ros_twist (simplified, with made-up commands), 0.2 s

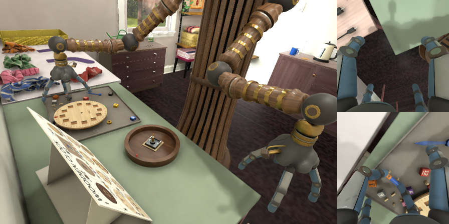R 603 -655 32, 0 0 -100, 41 91 0, 42, tips 0 -32 178, 121 0 175, 0 30 178, -121 0 175. L 629 438 107, 0 0 -100, 0 -100 0, 195, tips 0 110 179, 110 0 179, 0 -110 179, -110 0 179. Base. Camera 1187 284 603, -76 -37 -54, -50 86 10

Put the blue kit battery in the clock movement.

right_twist: {linear: {x: -0.019, y: 0.088, z: 0.101}, angular: {x: 0.00, y: -0.01, z: 0.06}}
right_gripper: {position: 0.028}
right_thumb: {thumb_x: 0.000, thumb_y: 0.000, thumb_z: 0.000}
right_index: {index_x: -0.009, index_y: 0.000, index_z: 0.006}
right_middle: {middle_x: 0.000, middle_y: 0.000, middle_z: 0.000}
right_ring: {ring_x: 0.011, ring_y: 0.000, ring_z: 0.006}
left_twist: {linear: {x: 0.000, y: 0.000, z: 0.000}, angular: {x: 0.00, y: 0.00, z: 0.00}}
left_gripper: {position: 0.195}
left_thumb: {thumb_x: 0.000, thumb_y: 0.000, thumb_z: 0.000}
left_index: {index_x: 0.000, index_y: 0.000, index_z: 0.000}
left_middle: {middle_x: 0.000, middle_y: 0.000, middle_z: 0.000}
left_ring: {ring_x: 0.000, ring_y: 0.000, ring_z: 0.000}
cmd_vel: {linear: {x: 0.000, y: 0.000}, angular: {z: 0.00}}
